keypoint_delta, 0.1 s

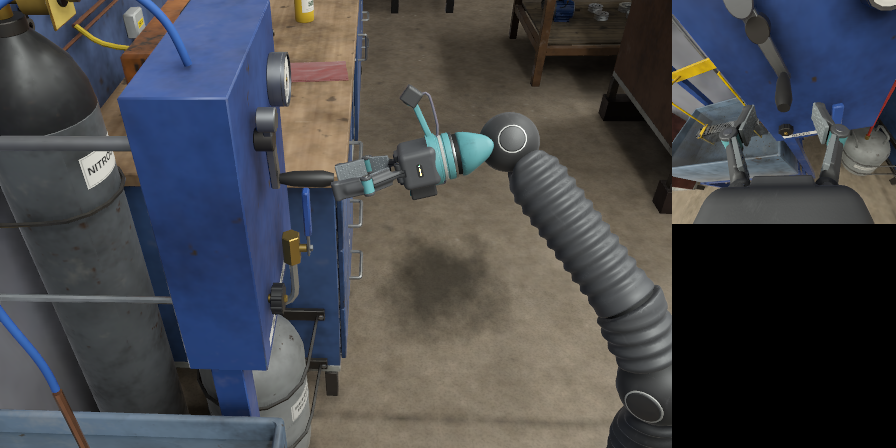R -6 474 708, -97 23 -2, 5 27 96, 71. Camera 1711, -2 61 79, 100 3 0

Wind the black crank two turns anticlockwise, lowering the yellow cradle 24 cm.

R539500497499493477502507524
